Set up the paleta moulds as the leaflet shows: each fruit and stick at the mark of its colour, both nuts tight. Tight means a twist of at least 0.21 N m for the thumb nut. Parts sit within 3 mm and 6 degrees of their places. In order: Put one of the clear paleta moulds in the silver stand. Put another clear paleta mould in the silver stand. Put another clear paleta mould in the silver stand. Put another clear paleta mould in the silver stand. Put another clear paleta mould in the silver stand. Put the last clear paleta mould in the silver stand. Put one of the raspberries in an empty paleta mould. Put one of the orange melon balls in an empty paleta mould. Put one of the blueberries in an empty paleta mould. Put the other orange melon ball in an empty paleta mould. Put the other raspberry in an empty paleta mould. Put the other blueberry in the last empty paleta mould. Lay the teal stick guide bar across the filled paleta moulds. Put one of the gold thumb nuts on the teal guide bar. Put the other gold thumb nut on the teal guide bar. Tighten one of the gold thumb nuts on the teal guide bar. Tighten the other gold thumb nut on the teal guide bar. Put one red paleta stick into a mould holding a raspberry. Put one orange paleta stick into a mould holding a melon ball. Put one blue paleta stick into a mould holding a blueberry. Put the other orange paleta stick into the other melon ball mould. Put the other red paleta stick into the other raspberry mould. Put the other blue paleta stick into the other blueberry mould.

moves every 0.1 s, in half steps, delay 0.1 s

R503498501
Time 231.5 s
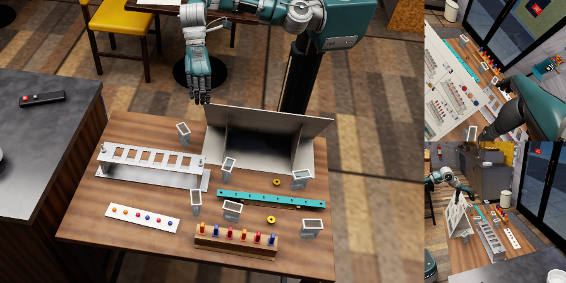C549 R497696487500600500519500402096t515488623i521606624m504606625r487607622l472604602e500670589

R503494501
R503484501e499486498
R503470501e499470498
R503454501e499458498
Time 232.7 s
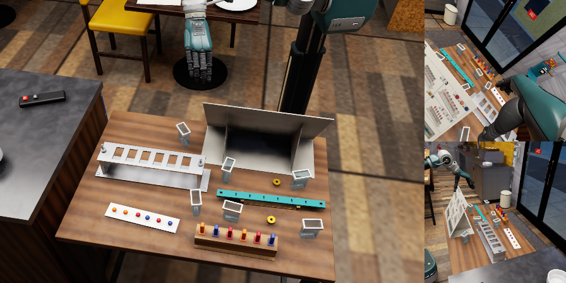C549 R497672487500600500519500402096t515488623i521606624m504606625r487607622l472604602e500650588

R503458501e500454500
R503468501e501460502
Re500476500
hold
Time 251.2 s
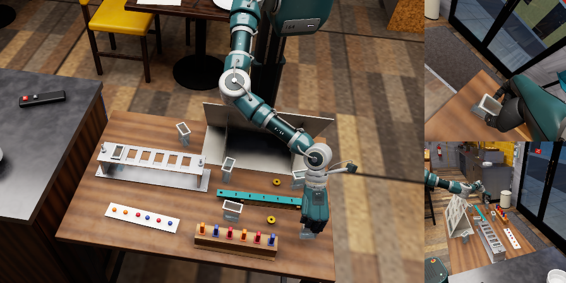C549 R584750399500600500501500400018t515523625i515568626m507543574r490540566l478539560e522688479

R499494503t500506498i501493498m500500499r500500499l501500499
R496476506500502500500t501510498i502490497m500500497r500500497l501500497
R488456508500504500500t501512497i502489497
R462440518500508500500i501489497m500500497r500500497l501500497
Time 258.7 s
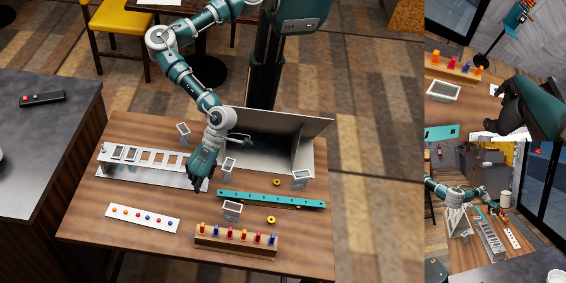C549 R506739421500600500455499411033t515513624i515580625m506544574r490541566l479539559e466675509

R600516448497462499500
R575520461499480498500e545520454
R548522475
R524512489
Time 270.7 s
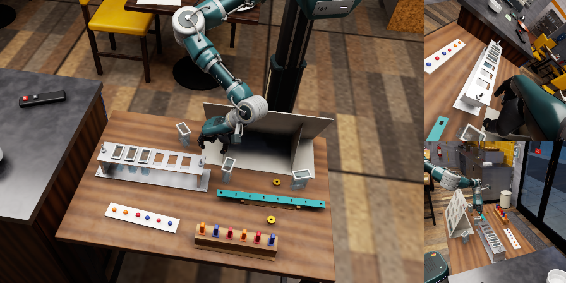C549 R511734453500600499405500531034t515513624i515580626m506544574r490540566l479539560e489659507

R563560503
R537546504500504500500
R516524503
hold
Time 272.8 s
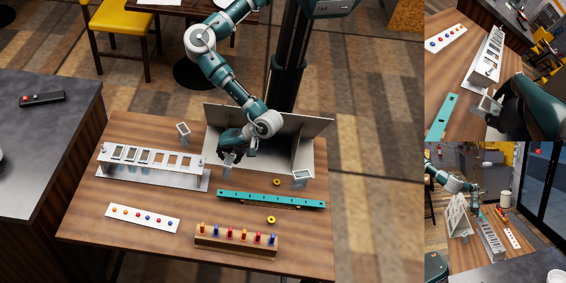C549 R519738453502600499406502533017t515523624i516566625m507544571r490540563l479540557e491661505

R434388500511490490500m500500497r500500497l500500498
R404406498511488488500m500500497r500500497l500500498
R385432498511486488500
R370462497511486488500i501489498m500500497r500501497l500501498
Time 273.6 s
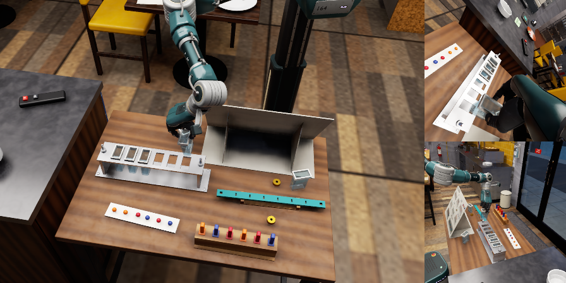C549 R476715452517597516403514518017t515523624i515566626m507544564r490541557l478541552e478644520

R398540500505492496500e506508487
R436544499502496499500i502488497r500502499
R469542502
R492528503
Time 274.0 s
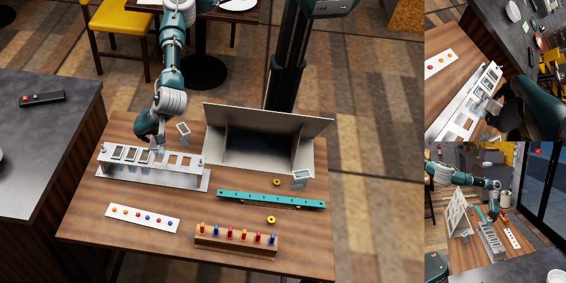C549 R458722451520596521402517514017t515523624i515566626m507545563r490542556l478541551e479645518

hold
hold
hold
R501504504
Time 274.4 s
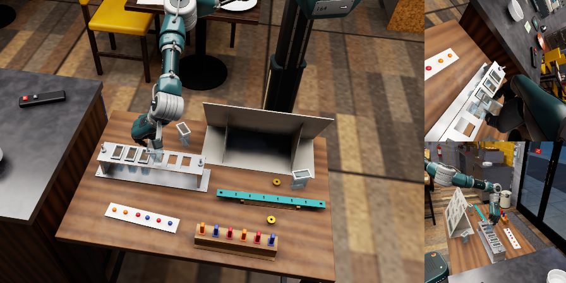C549 R457725451519596521402516514017t515523624i515566626m507545563r490543556l478541551e480646517

R499510504499502498500
R499510504500502500500
R501506504499500504500
R513506502502500516500
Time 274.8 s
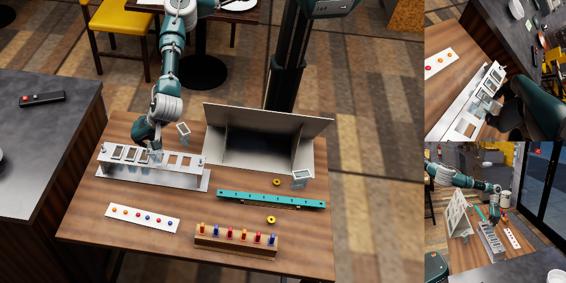C549 R457727451519596521402517515017t515523624i515566626m507545563r490543556l478541551e480647517

R525508500505500526500
R524508496504500522500
R513506495500500513500
R505508507493500505500
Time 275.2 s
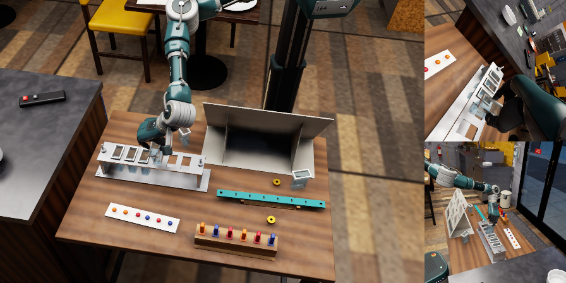C549 R460729451507597522401504515017t515523624i515566626m507545563r490543556l478541551e481649515

R504514518486500503500
R504518522482500502500
R505520520480500503500
R506522517480500503500
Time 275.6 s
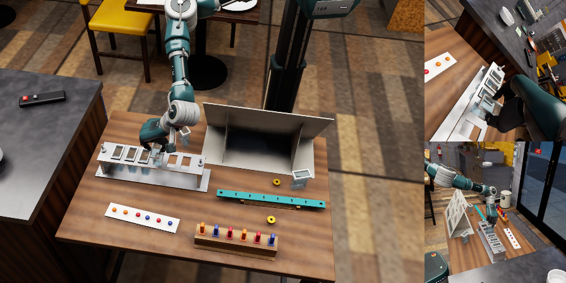C549 R460732453504599515401502515017t515523624i515566626m507545563r490543556l478541551e480648518

R506524517482500502500
R503528514485500501500
R503532509490500501500
R502540506
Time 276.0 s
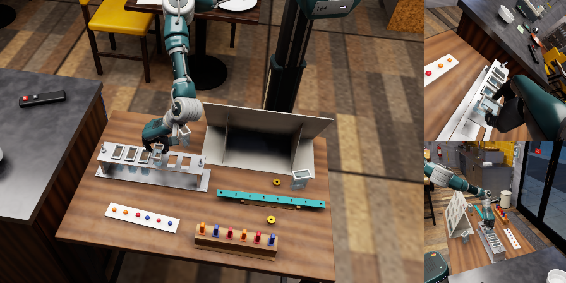C549 R460738455502600501401502514017t515523624i515566626m507545563r490543556l478541551e478647522

R501542504
R501528504
hold
hold
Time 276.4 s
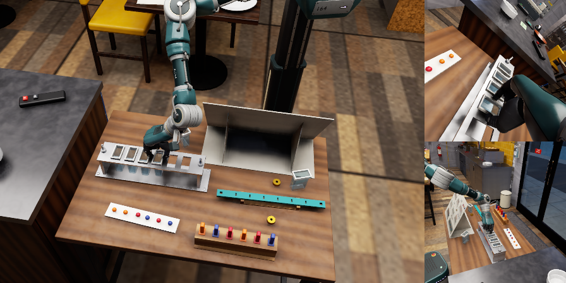C549 R460745455502600500401502514017t515523624i515566626m507545563r490543556l478541551e479650521

Rt501509499i501492498
R504498501t500503499i500497499
Rt500499500i500501500
R507492502t500499500i500501500
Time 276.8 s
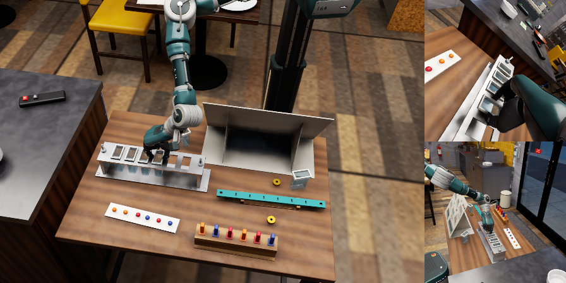C549 R460745455502600500401502514019t515522624i515567626m507545563r490543556l478541551e479650521

R505472502t500498500i500502500
R505446502t500498500i500502500
R501420502t500496500i500506500m500499502r500499501l500499501
R499406503t500498500m500499505r500499502l501498503
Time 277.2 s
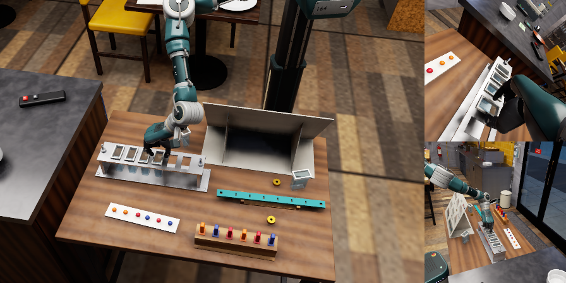C549 R461740455502600500401502514021t515520624i515569626m507545563r490543556l478541551e478647523

R497416503t500501500m500498507r500498506l500498505
R499438504t500501500m500499507r500499504
R501468502m499500506r500497504l500500502
R501488502r500498503l501500502
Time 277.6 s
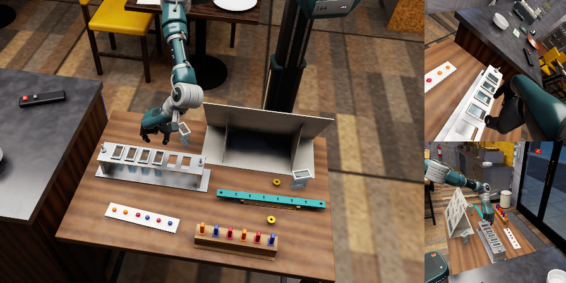C549 R460723455502600500401502514024t515520624i515574626m507543571r490541561l478539556e475639528

Rr500499503
Rm500500501
Rr500500502l500500502 B500500501
Rr500500502 B497505510
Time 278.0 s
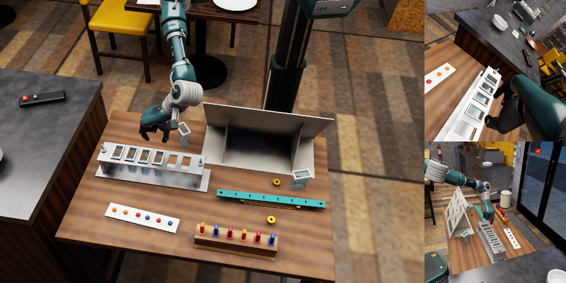C549 R460723455502600500401502514024t515519624i515575626m506543574r490539564l479539557e475639528

Rr500501501l500500502 B491514527
Rr500501501 B485524547
R510492505 B480530560
B478533565
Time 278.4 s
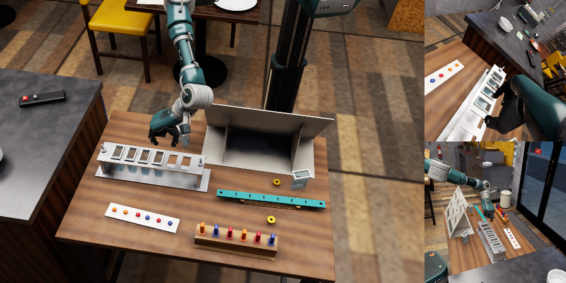C549 R472723450502600501400502508024t515519624i515575626m506543574r490540566l478539560e482639524

B479532562
B483527552
B488518535
B494507516
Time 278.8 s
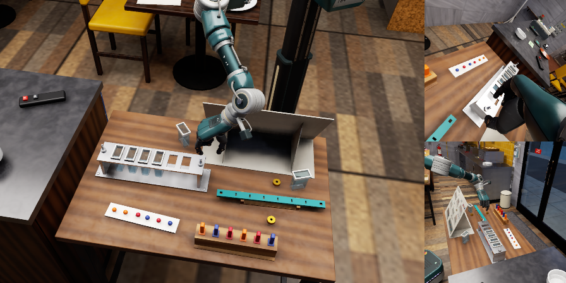C549 R510722442501600501401502489024t515519624i515575626m506543574r490540566l479539560e506639515

hold
hold
hold
hold
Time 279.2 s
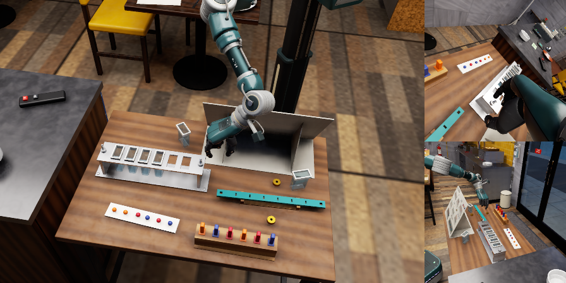C549 R511723441502600501401502488024t515519624i515575626m506543574r490540566l479539560e506640515

hold
hold
hold
hold
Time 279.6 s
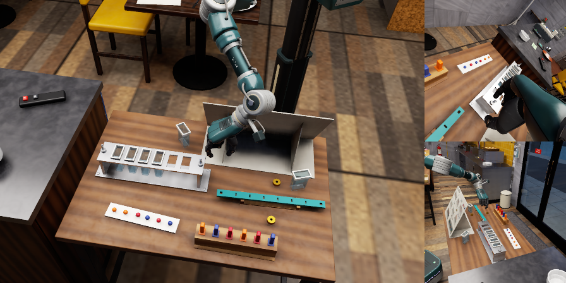C549 R512722441502600501401502488024t515519624i515575626m506543574r490540566l479539560e507639515

R483490512t500495500i500505500
R462482524498496501500t500494500i500506500
R427488540496492499500
R402504554493486498500
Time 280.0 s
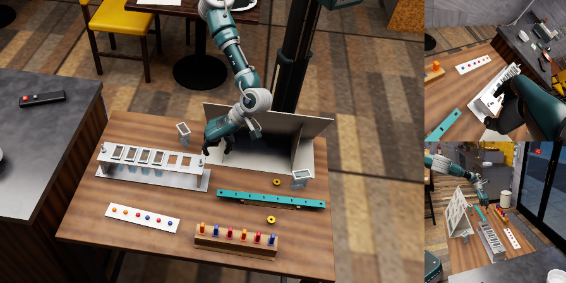C549 R508721443502600500401502487030t515516624i515579626m506543574r490540566l479539560e505636517

R385518564489480500500
R382528573487476500500
R391536587487474498500
R411540601487474498500
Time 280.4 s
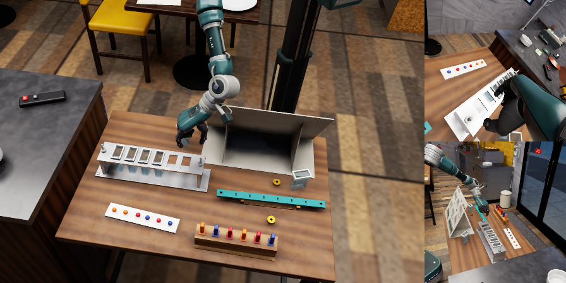C549 R483726456502600493404500472033t515514624i515580626m506543574r490540566l479539560e500620530

R453540614489476498500e492470539
R492542622490478495500
R520546618492480494500
R530550610492484496500e484522550
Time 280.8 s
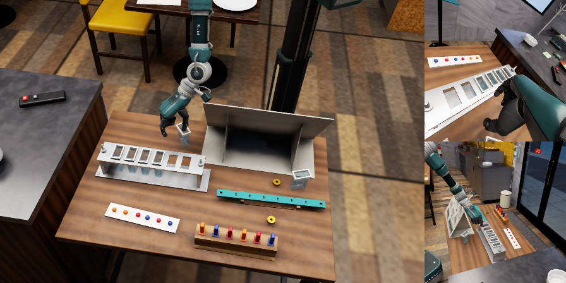C549 R474733475506599487409499458033t515514624i515580626m506543574r490540566l479539560e499616537

R530548580495490498500e485534541
R522544550e491536516
R510530522e497524492
R505512507e500510489
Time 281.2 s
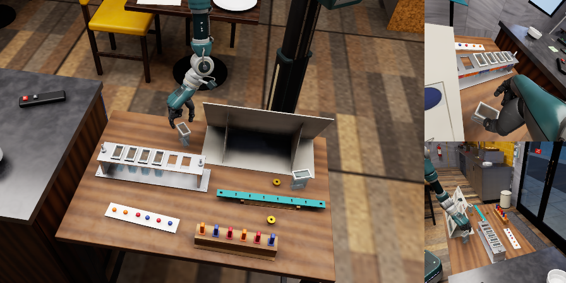C549 R479744493509598483413499451033t515514624i515580626m506543574r490540566l479539560e496621544

hold
hold
R500510500t500503500i500499500
R502524499t500507500i500495500
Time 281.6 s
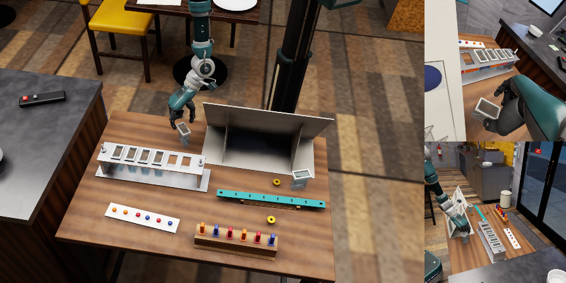C549 R480745493509598483413499451033t515514624i515580626m506543574r490540566l479539560e496622544

R502530499t500506500
R502524499t500505500i500495500
R502514499t500504500i500494500
Ri500494500
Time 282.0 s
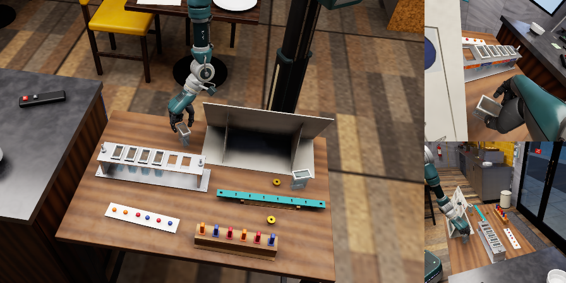C549 R479750493509598483413500451024t515520624i515576626m506543574r490540566l479539560e496625540

Rt500504500i500493500
Rt500504500i500493500
Rt500504500i500493500
R503494501t500503499i500495498
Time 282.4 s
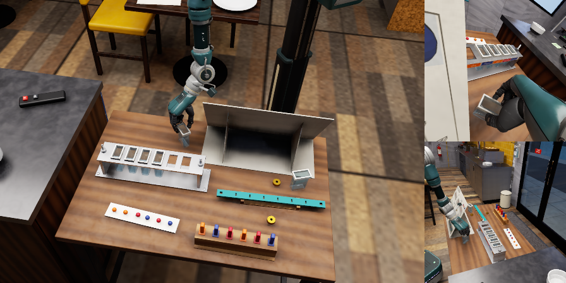C549 R480751493509598483413500451018t515523625i515569626m506543574r490540566l479539560e496626540

R502474499t501508498i501492497m500500498r500500498l500500498
R500448494503504501500t501513497i501489496m500500497r500500497l501500497
R494422477507518502500m500500497
R492410458512528498500m500500497r500500497l501501497
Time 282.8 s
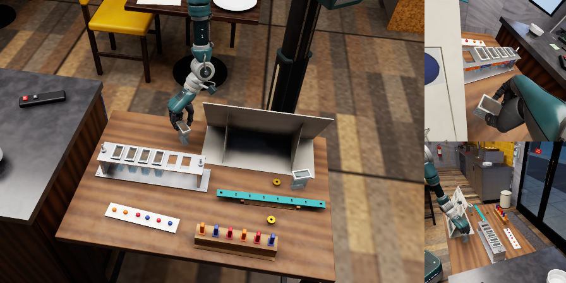C549 R479746492508598484413500452017t515524624i515567625m506543572r490540564l479539558e496622543

R488414436516534497500m500500497r500500497
R485430421517536494500m500500497r500500497l500500498
R483442410517540494500m500500497r500500497l500500498
R475448394518544491500
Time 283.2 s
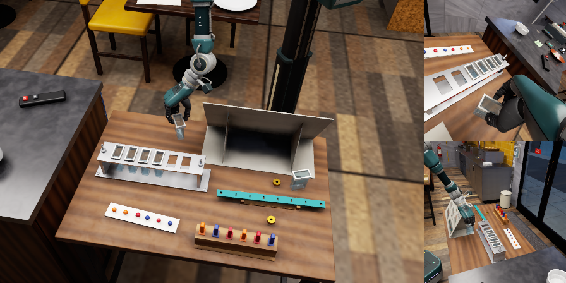C549 R476728479508599494403506476016t515524624i515567625m506544568r490540561l479540555e499612537

R473452380519548489500m500500497r500501497l500501498
R476472383517542488500
R482496400513532489500t500512497m500500497l500501498
R488520436506520494500m500501498r499501499
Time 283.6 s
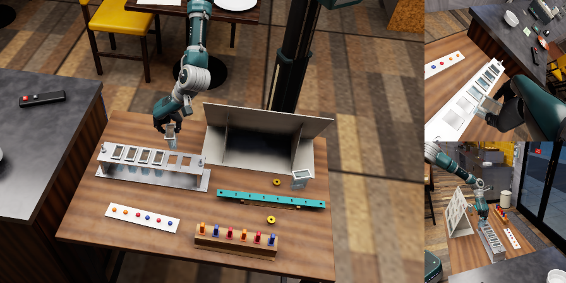C549 R470720457515599503401515507016t515524624i515567625m506544565r491541558l479541552e502629524

R495534468
R497526492
R499510503499500503500i502488498r500501499l500501499
R499498504
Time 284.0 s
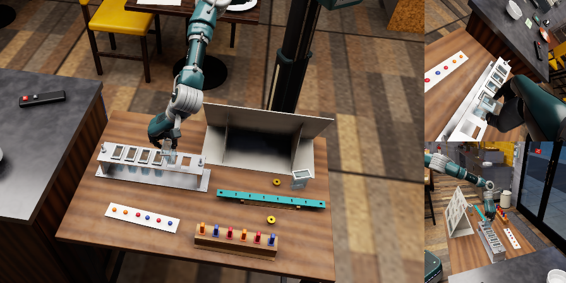C549 R469726450518598504402517513016t515524624i515567625m506545563r490542557l478541551e504636519

hold
R501498502500500500500
hold
R503498503
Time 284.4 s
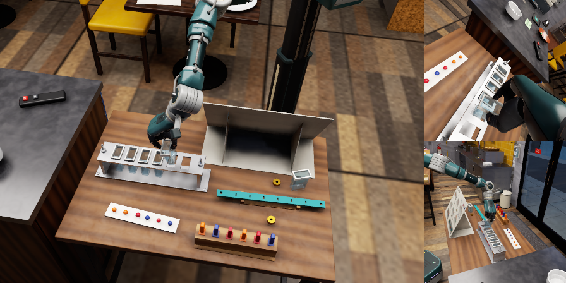C549 R469726450517598504402517514016t515525624i515567626m506545563r490542556l478542551e504636518

R504504505
R504506505499502503500
R501508504499502504500
R501504504500500506500
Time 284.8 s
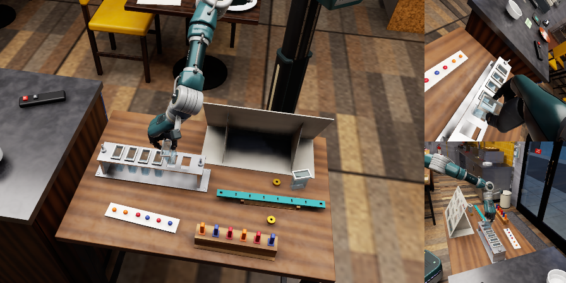C549 R469727450516599504402516514016t515525624i515567626m506545563r490542556l478542551e505637518

R505504502501500508500
R511502502502500512500
R517504500503500514500
R517504500501500515500
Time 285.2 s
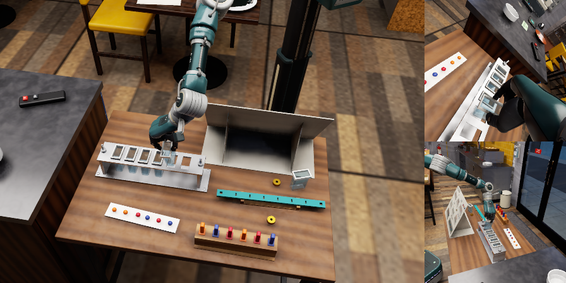C549 R470728450510599505401509514016t515525624i515567626m506545563r490542556l478542551e505638517

R515504499500500513500
R510502499501500510500
R506502498500500506500
R504506505495500504500
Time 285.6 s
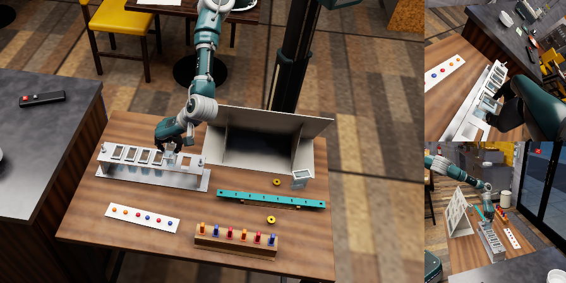C549 R472729449502600506401501515016t515525624i515567626m506545563r490542556l478542551e506640516

R504508511492500503500
R503506514492500501500
R502506512492500501500
R501504510494500500500
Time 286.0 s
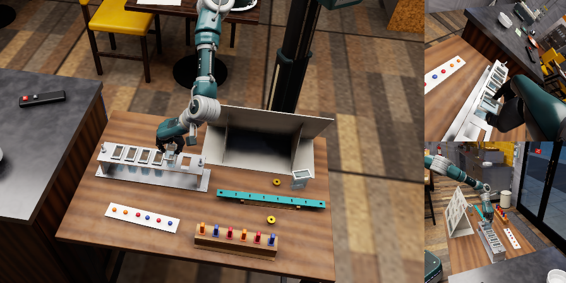C549 R472731450500600501401500515016t515525624i515567626m506545563r490542556l478542551e505638518

hold
hold
hold
R503504508494500502500
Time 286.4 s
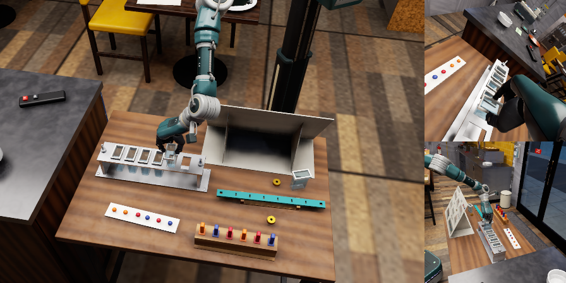C549 R472732451500600499401500515016t515525624i515567626m506545563r490542556l478542551e505637518

R504512511488500502500
R503516516486500503500
R503516516486500503500
R503516516485500501500
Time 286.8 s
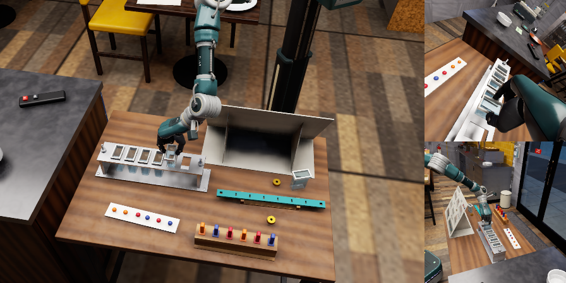C549 R473735452498600490401500515016t515525624i515567626m506545563r490542556l478542551e504636520

R503518514485500501500
R501526510490500501500
R503534508
R503538503
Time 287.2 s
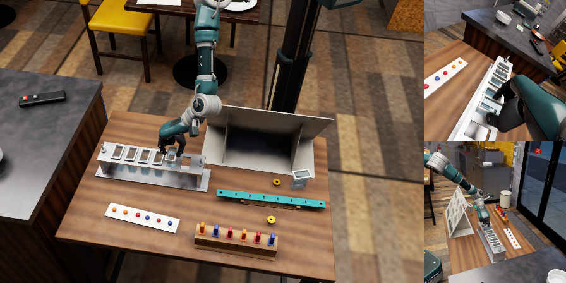C549 R473740454498599483401500514016t514525624i515568626m506545563r490542556l478542551e504636520

R503536503
R501522504
hold
hold
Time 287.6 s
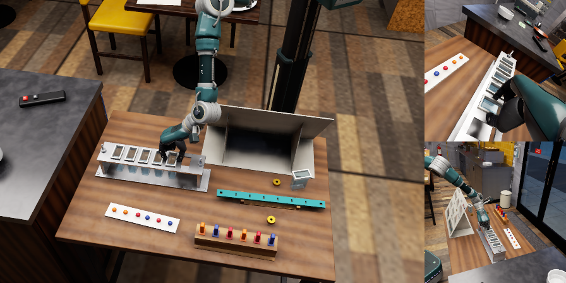C549 R473746454498599484401500515016t515525624i515568626m506545563r490542556l478542551e505640518

hold
R503498501t501505499i501494498
Rt501500500i500499500
R504496501t500499500i500501500
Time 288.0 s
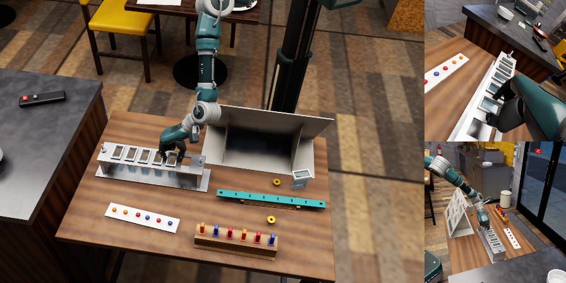C549 R473746454498599484401500515018t515524624i515568626m506545563r490542556l478542551e505640518

R507490502t500499500i500502500
R505470502t499498500i500502500
R503448503t499497500i500502500
R499438504t500497500i500505500m500499504r500500503l500498503
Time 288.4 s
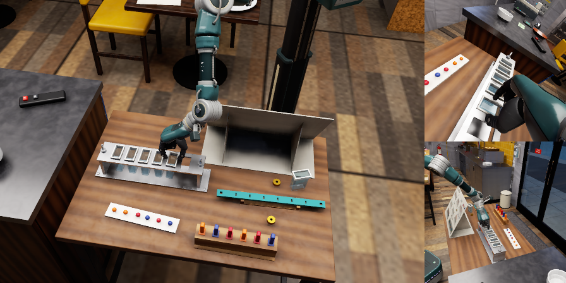C549 R473740453498599483401500514021t514521624i515571626m506545563r490542556l478542551e504636520

R498444505i500504500m500500506r500499504l500499503
R497466503m500500506r500497504l501498506
Ri500500499m500500506r500499505l500499504
Rm500499505l500500503
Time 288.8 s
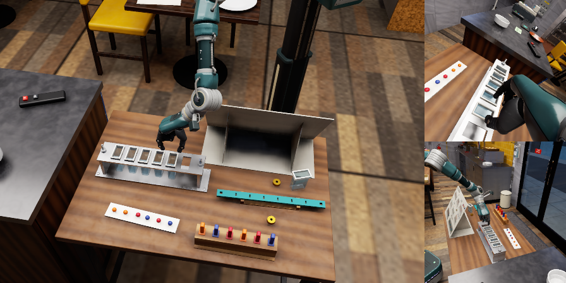C549 R473733454498599483401500514024t515520624i515574626m506544570r490540561l478540556e502631522

Rr500500504l500500502
Rm500500502r500500502
Rr500500502
Rl501500501 B500500504
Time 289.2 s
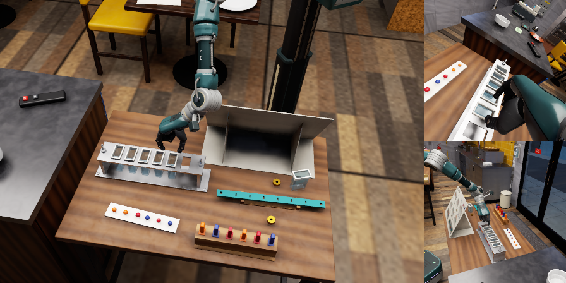C549 R473733454498599484401500514024t515520624i515574625m506543574r490540565l478540558e502631522

Rr500500501 B500500516
B500500534
Rl500499501 B500500552
B500500564
